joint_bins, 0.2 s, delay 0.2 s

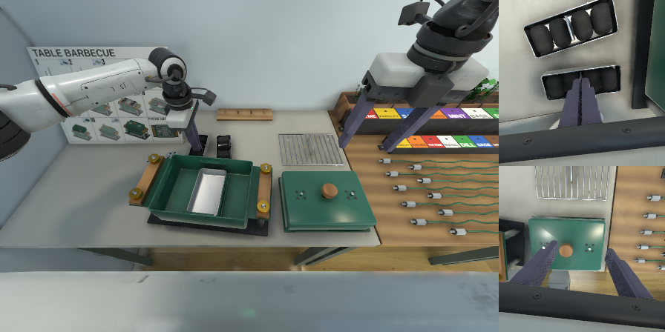R joints 117 56 -101 114 -72 94 63, 400 -250 1013, 1 0 -100, -11 -99 0, 84. L joints 82 31 -89 78 -96 86 -46, 541 178 843, 0 0 -100, -100 5 0, 2. Torso joints 336. Base. Head 0 55. Camera 142 0 1294, 57 0 -82, 0 -100 0

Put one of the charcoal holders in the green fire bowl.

128 128 128 128 128 128 128 167 140 130 134 133 136 142 131 0 128 128 128 128 128 128
